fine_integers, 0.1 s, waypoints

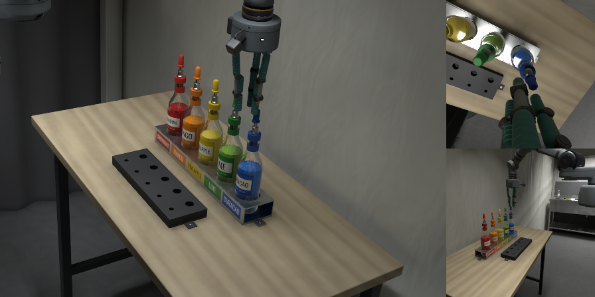R 639 -207 281, 1 -1 -100, 93 -36 1, 27. Camera -137 -1221 883, 51 71 -49, 84 -54 9
63933,-20686,28074,25811,17716,84,2727

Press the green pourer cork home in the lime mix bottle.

60121,-18448,28901,26747,16352,71,6027
